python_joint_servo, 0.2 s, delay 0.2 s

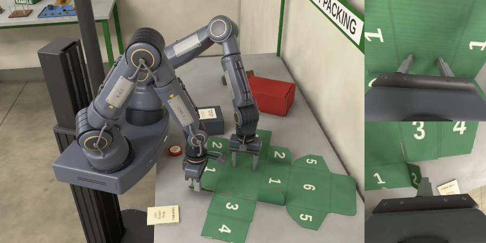R joints -29 42 -20 122 -18 23 30, 365 -127 66, 0 -1 -100, 1 -100 1, 0. L joints -1 59 14 95 -52 43 -37, 480 88 15, 0 1 -100, -100 -1 0, 64. Torso joints 553. Base. Camera 686 -1029 986, -31 77 -56, 94 33 -6
right.servo_j([-0.512, 0.740, -0.347, 2.134, -0.315, 0.403, 0.524])
right.gripper.move(0.000)
left.servo_j([-0.018, 1.038, 0.251, 1.657, -0.907, 0.749, -0.637])
left.gripper.move(0.064)
torso.move(0.553)
base.move(0.000, 0.000, 0.000)

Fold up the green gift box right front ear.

right.servo_j([-0.483, 0.747, -0.227, 2.107, -0.235, 0.391, 0.518])
left.servo_j([-0.018, 1.056, 0.241, 1.653, -0.916, 0.731, -0.627])
torso.move(0.552)
